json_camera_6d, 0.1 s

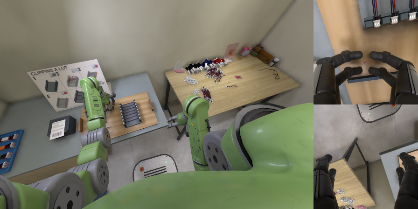R 148 120 623, 0 44 90, -100 -3 2, 126, tips 18 -79 144, 18 79 144, -18 79 144, -18 -78 144. L -343 17 797, 12 50 86, 13 85 -51, 11, tips 18 14 131, 18 -14 131, -18 -14 130, -18 14 131. Base. Camera 714, 0 -53 -85
{"right": {"position": [0.148, 0.120, 0.623], "rotation": [-0.038, 0.897, -0.441, -0.999, -0.035, 0.015], "gripper": 0.126, "thumb": [0.018, -0.079, 0.144], "index": [0.018, 0.079, 0.144], "middle": [-0.018, 0.079, 0.144], "ring": [-0.018, -0.078, 0.144]}, "left": {"position": [-0.343, 0.017, 0.797], "rotation": [0.985, -0.171, -0.033, 0.130, 0.849, -0.513], "gripper": 0.011, "thumb": [0.018, 0.014, 0.131], "index": [0.018, -0.014, 0.131], "middle": [-0.018, -0.014, 0.130], "ring": [-0.018, 0.014, 0.131]}, "base": [0.000, 0.000, 0.000]}

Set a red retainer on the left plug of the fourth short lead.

{"right": {"position": [0.148, 0.120, 0.623], "rotation": [-0.038, 0.896, -0.442, -0.999, -0.035, 0.015], "gripper": 0.126, "thumb": [0.018, -0.079, 0.144], "index": [0.018, 0.079, 0.144], "middle": [-0.018, 0.079, 0.144], "ring": [-0.018, -0.079, 0.144]}, "left": {"position": [-0.343, 0.021, 0.798], "rotation": [0.995, -0.028, -0.097, -0.026, 0.860, -0.509], "gripper": 0.011, "thumb": [0.018, 0.014, 0.130], "index": [0.018, -0.014, 0.131], "middle": [-0.018, -0.014, 0.131], "ring": [-0.018, 0.014, 0.131]}, "base": [0.000, 0.000, 0.000]}
